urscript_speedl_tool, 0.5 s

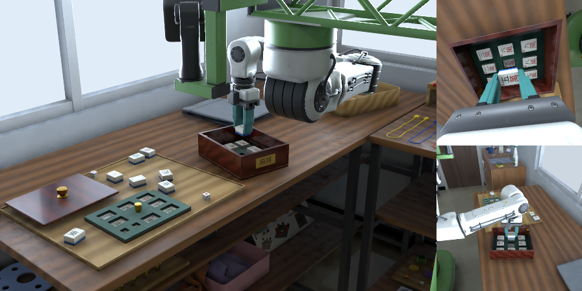R 69 563 1541, 0 100 0, 56 0 -83, 39. Base. Camera 675, 0 38 93, 100 1 0

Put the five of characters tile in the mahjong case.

speedl(in_tool([0.000, 0.000, 0.057, 0.00, 0.00, 0.00]), a=5)
rq_move(179)
set_base([0.000, 0.000, 0.000])
